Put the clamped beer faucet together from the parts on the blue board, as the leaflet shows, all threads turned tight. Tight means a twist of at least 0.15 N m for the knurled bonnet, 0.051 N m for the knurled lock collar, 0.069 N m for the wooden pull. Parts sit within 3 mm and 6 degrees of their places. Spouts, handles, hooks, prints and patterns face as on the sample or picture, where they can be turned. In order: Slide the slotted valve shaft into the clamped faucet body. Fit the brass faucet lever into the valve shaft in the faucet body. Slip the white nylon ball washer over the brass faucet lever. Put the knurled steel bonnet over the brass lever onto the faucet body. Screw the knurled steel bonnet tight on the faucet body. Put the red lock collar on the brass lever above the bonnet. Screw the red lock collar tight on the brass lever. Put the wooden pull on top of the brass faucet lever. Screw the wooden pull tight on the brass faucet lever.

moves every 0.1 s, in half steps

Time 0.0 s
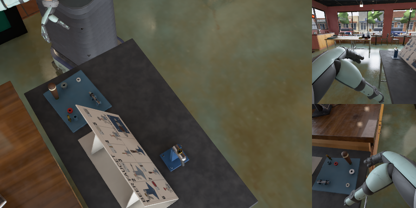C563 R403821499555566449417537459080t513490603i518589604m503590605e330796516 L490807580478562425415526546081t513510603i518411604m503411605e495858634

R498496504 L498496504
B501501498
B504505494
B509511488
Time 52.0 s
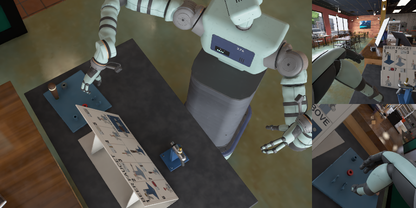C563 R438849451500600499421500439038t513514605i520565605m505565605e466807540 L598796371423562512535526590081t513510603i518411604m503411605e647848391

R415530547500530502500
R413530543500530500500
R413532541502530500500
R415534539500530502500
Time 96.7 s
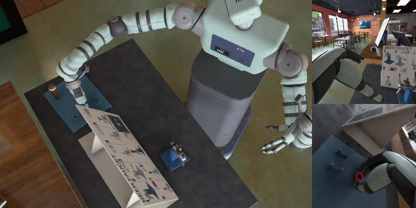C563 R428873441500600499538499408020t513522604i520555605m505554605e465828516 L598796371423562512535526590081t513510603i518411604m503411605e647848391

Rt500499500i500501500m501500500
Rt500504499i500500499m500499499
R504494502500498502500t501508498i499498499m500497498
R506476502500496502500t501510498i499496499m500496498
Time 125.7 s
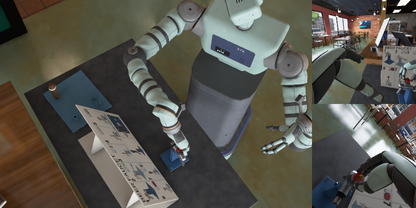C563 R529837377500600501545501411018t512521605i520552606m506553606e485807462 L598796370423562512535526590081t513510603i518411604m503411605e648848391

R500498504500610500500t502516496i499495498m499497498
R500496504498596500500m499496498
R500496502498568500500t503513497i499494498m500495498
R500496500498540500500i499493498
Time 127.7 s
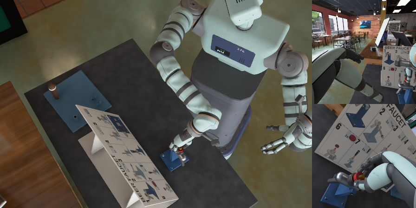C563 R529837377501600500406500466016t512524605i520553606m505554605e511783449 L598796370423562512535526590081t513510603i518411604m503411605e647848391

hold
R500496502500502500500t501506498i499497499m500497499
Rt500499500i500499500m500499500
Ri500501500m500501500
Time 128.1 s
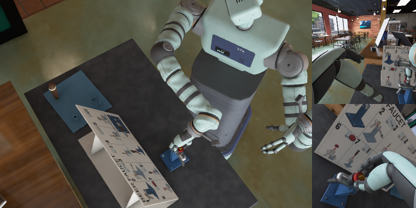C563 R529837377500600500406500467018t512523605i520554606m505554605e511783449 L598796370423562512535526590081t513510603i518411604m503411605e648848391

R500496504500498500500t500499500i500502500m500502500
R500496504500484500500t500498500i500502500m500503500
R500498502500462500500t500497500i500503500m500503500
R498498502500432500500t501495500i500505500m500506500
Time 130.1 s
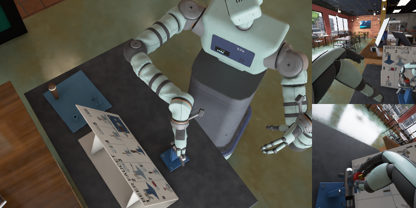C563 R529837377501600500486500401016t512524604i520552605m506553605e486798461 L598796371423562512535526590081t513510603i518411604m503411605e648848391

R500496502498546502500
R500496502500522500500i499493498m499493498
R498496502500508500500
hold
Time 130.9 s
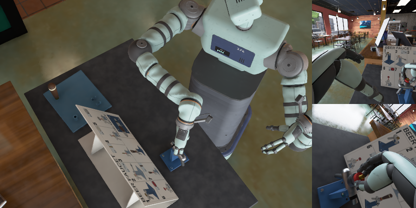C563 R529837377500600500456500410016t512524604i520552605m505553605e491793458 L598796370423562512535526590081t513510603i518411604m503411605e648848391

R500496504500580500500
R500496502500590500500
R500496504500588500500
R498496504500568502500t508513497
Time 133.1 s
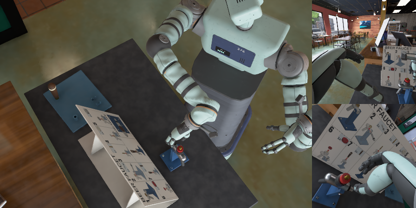C563 R524829382500600500407500463031t509517604i520561605m506562605e507778453 L599796370423562512535526590081t513510603i518411604m503411605e647848391

R434480574500486498500t504495501i500506500m499504500
R424492578500486500500i500505500m499504500
R418496579502486500500
R418498577502486500500e416520581
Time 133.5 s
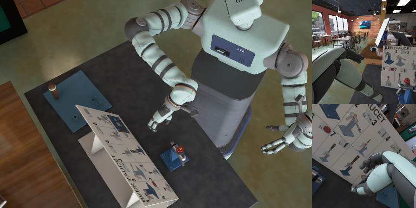C563 R508827399500600499411500454040t512513605i520566605m505566605e488775469 L598796370423562512535526590081t513510603i518411604m503411605e647848391

R416500575502486500500
R412502573502488500500
R411502569502488500500
R411502567502488500500
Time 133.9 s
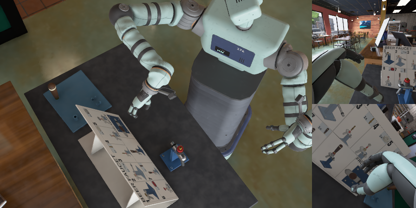C563 R489828414500600500416500445040t512513605i520566605m505566605e473780490 L598796371423562512535526590081t513510603i518411604m503411605e647848391

R411502565502488500500
R409504562500488500500
R406504560500488500500
R406504558500488500500
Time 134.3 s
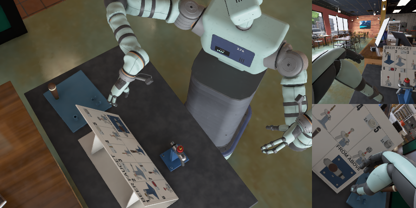C563 R468829427501600500422500438040t512513605i520566605m505566605e466785512 L598796371423562512535526590081t513510603i518411604m503411605e647848391

R406506554500488502500
R406506550500488502500
R404506548500488500500
R402508548500488500500
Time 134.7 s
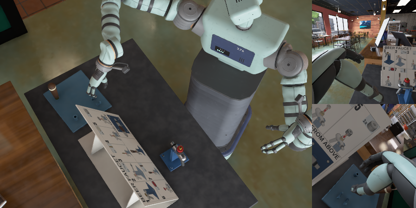C563 R446831438501600500428500431040t512513605i520566605m505566605e466788528 L598796371423562512535526590081t513510603i518411604m503411605e647848391

R401508546500488502500
R403508542500488502500
R401510538500488502500
R400512534500486502500
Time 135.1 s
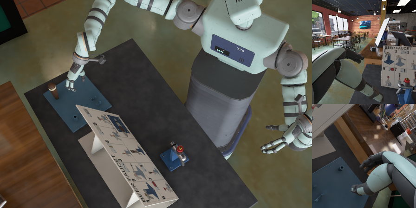C563 R424834446501600500435500424040t512513605i520566605m505566605e467790533 L598796371423562512535526590081t513510603i518411604m503411605e647848391

R398514532500486502500
R400516528500486502500
R408518523500488502500e484522449
R421520518500488502500
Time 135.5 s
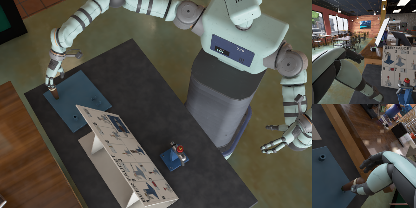C563 R402839452501600500443500418040t512513605i520566605m505566605e465794527 L598796371423562512535526590081t513510603i518411604m503411605e647848391

R445520510500488502500
R470520504500492502500
R490508503
hold
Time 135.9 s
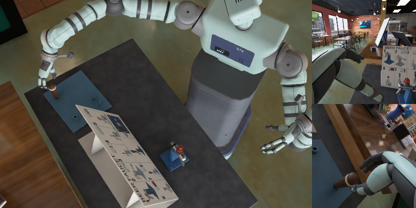C563 R395842453500600500447500415040t512513605i520566605m505566605e463798520 L598796371423562512535526590081t513510603i518411604m503411605e648848391

hold
R504496500
R504502498
R502514496502498500500
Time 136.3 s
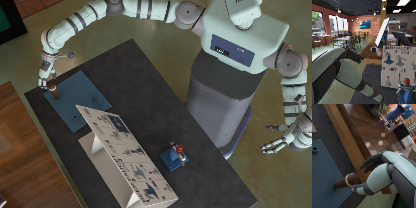C563 R396843453500600500447500415040t512513605i520566605m505566605e463799520 L598796371423562512535526590081t513510603i518411604m503411605e647848391

R502522496
R504526496500498500500
R504526500
R504520502
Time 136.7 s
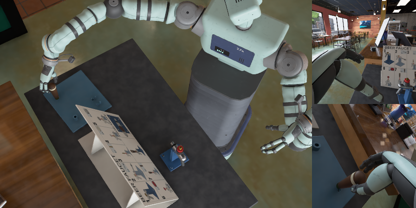C563 R396850452500600500448500415040t512513605i520566605m505566605e463801519 L598796371423562512535526590081t513510603i518411604m503411605e647848391

R504512502t500507500i500495500m500495500
R504504502
Rt500507500i500495500m500495500
R502496502t500505500i500494500m500495500
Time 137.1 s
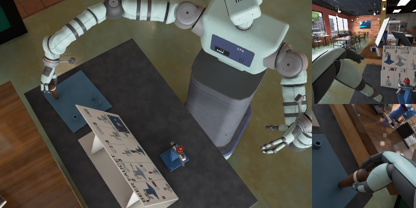C563 R396851452500600500448500415029t513520605i520561605m505561605e463802519 L598796371423562512535526590081t513510603i518411604m503411605e647848391

Rt500502500i500499500m500499500
Rt501506498i499498499m500497499
Rt501510497i499497499m500496498
Rt501512497i499495499m500495498
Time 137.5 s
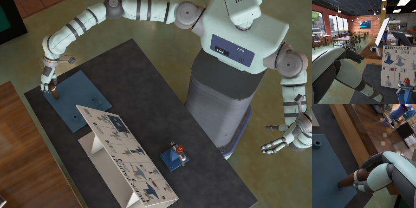C563 R396851452500600500448500415025t513522604i520560605m505560605e463802519 L598796371423562512535526590081t513510603i518411604m503411605e647848391

Rt500510497
hold
Rt500509498m500495499
hold
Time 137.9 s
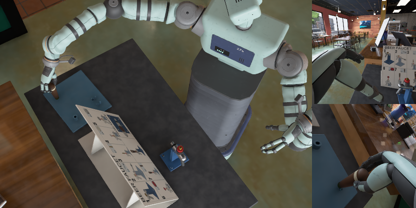C563 R396851452500600500448500415025t513522604i520559605m505560605e463802519 L598796371423562512535526590081t513510603i518411604m503411605e647848391

hold
R506494500
hold
hold
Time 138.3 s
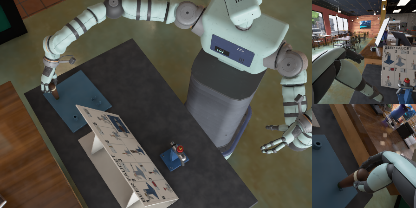C563 R396851452500600500448500415025t513522604i520559605m505560605e463802519 L598796371423562512535526590081t513510603i518411604m503411605e647848391

hold
R506474502500498500500
R514452499500496500500
R544446496500490500500
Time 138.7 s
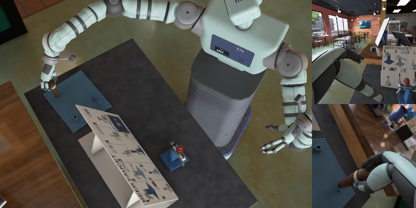C563 R398845452500600500450501413025t513522604i520559605m505560605e463800520 L598796371423562512535526590081t513510603i518411604m503411605e648848391

R578448492500486500500
R597450486498484500500
R605454480498484500500
R606458475500484500500
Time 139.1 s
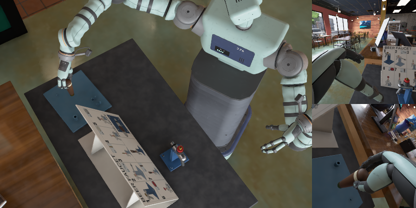C563 R419835448499600500460499408025t513522604i520559605m505560605e466793531 L598796371423562512535526590081t513510603i518411604m503411605e648848391

R606460471500484498500
R604462468500484498500
R604462468500484498500e504484500
R605462463500486498500e501486490
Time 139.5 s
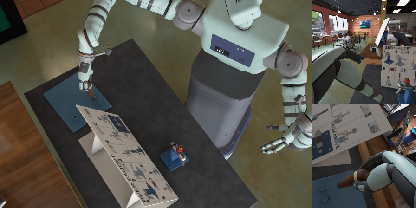C563 R441828441499600500471500404025t513522604i520559605m505560605e468789534 L598796371423562512535526590081t513510603i518411604m503411605e647848391

R603464462500486500500e498488480
R601466458498484498500
R601464454498484498500
R599466454500486500500
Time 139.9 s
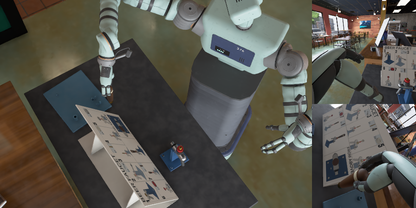C563 R463821431499600499482499402025t513522604i520559605m505560605e467787529 L598796371423562512535526590081t513510603i518411604m503411605e647848391

R598466452500486500500
R596468448500486498500
R594468446498486498500
R592470444498486500500
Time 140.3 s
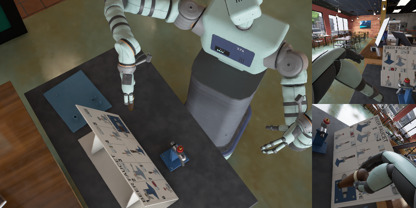C563 R483815419499600499492499400025t513522604i520559605m505560605e466785516 L598796371423562512535526590081t513510603i518411604m503411605e647848391

R592472442500486500500
R589472439498486500500
R589472435498484500500e525480412
R587474433498484498500e531482411
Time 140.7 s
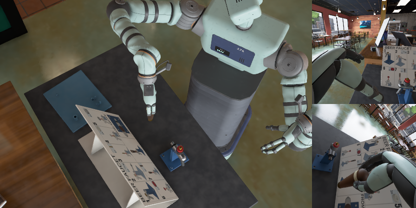C563 R503809405499600499503499400025t513522604i520559605m505560605e470782497 L598796371423562512535526590081t513510603i518411604m503411605e647848391

R585476433498486498500
R581480431498486500500
R578484427498484500500
R572490426498484500500
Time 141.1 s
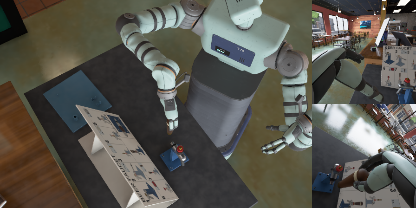C563 R521806389500600499515499401025t513522604i520559605m505560605e479779477 L598796370423562512535526590081t513510603i518411604m503411605e647848391

R563496433498486500500
R544506450496488498500
R526514470496490498500t499509498i500495499m500495498
R507510489498494500500
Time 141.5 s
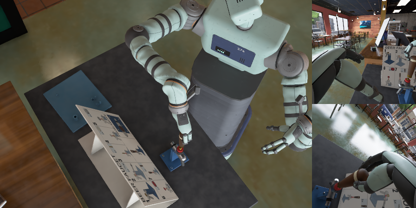C563 R530808379500600498523498403025t512522604i520559605m505560605e488782465 L598796370423562512535526590081t513510603i518411604m503411605e647848391

R498502500
R498498504
hold
hold
hold
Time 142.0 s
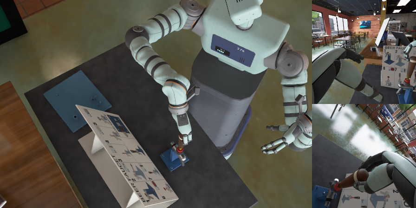C563 R529808379500600498524498403025t511522604i520559605m505560605e488782465 L598796370423562512535526590081t513510603i518411604m503411605e647848391

R498498504
R496498504
Rt502509498
R498496504
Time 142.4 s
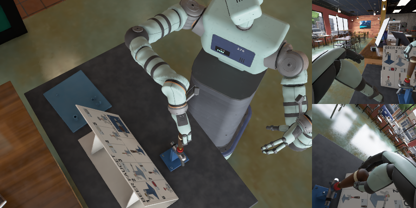C563 R529808379500600498524498403025t512522604i520559605m505560605e488782465 L598796370423562512535526590081t513510603i518411604m503411605e647848391

hold
hold
R498502500500500498500
R498506498502500498500
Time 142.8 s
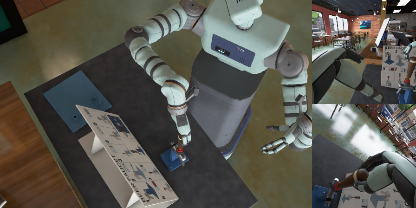C563 R529809378501600498524498403025t512522604i520559605m505559605e488783465 L598796370423562512535526590081t513510603i518411604m503411605e647848391

R498508498
R498510500
R500510500
R498508502502504502500
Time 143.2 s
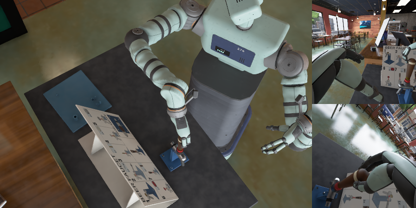C563 R529812377501600499523499403025t512522604i520559605m505559605e488784464 L598796370423562512535526590081t513510603i518411604m503411605e647848391

R498504502502524502500
R500500502500548500500
R500498502500576500500
R500498502500598500500
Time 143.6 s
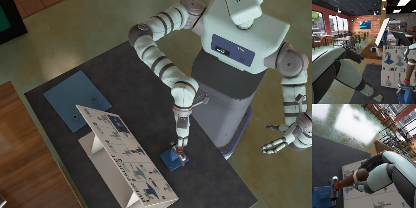C563 R529812378500600500479500402025t513521604i521558605m505559605e492778464 L598796371423562512535526590081t513510603i518411604m503411605e647848391

R500500502500608500500
R500498502500610500500
R498498500498612500500
R498498502498608500500
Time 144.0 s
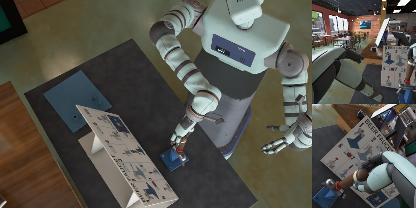C563 R529812377501600500414500450025t513521604i520558605m505559604e510766458 L599796370423562512535526590081t513510603i518411604m503411605e647848391

R498498502500588500500
R498498502500562500500
R498498504500532502500
R498498504500510502500
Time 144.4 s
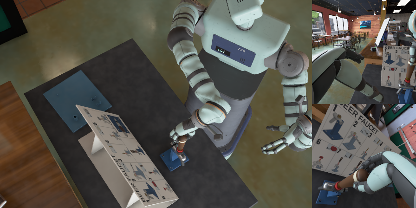C563 R529812377500600500401500486025t512521604i520558605m505559604e526766452 L598796370423562512535526590081t513510603i518411604m503411605e647848391

hold
hold
Rt501508498i500498499m500497499
R498498504500500498500t500503500i500499500m500499500
Rt500499500i500501500m500501500
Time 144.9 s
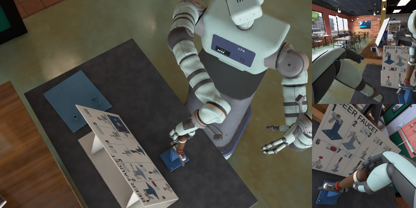C563 R529812377500600500401500487026t512520605i521558605m505559605e526766452 L598796370423562512535526590081t513510603i518411604m503411605e647848391

R498498504500496500500t500499500i500501500
R498498504500480500500t500499500i500502500m500502500
R498498504500456500500t500498500i500503500m500503500
R498498504500426500500t500496500i500504500m500504500
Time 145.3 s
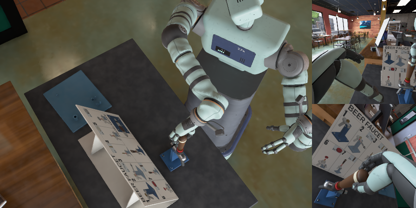C563 R529813377500600500407500464030t512518605i521561605m505561605e521765454 L599796370423562512535526590081t513510603i518411604m503411605e647848391

R498498504500402500500m500502500
R498498504500392498500t500497500m500501500e395530537
R498498504500390498500i500501500m500501500
R500496502500388500500
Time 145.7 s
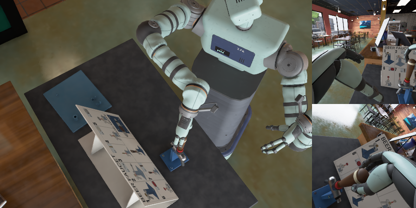C563 R529813378500600501462500407036t512515605i521563605m506563605e499771462 L598796371423562512535526590081t513510603i518411604m503411605e647848391

R500496502498388498500
R500498502500390498500i499501501
R498498502500390500500
R498498502500390498500
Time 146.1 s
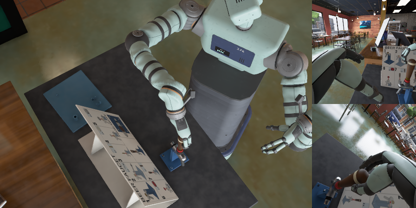C563 R528812377499600500543501410037t512514605i520564606m506564605e488786463 L598796371423562512535526590081t513510603i518411604m503411605e648848391

R498498502500394498500t500504500i500496500m500498501
R500498502498414498500t500506500i500493500m500496501
R502498504498444500500
R500498504500490502500t500505500i500495500m500495500
